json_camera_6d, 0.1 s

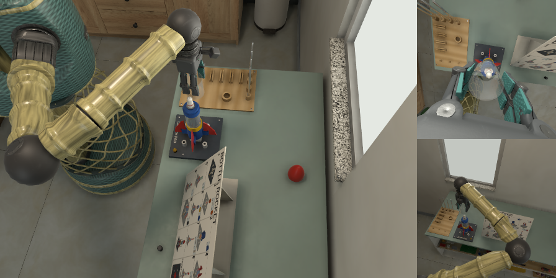R -45 -177 1103, 7 46 88, -26 86 -43, 57. Base. Camera 1236, -6 -47 -88
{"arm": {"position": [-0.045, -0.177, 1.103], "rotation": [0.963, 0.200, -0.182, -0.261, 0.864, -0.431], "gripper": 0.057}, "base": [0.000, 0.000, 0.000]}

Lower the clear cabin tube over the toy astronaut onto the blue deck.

{"arm": {"position": [-0.065, -0.171, 1.101], "rotation": [0.963, 0.205, -0.173, -0.261, 0.860, -0.437], "gripper": 0.049}, "base": [0.000, 0.000, 0.000]}
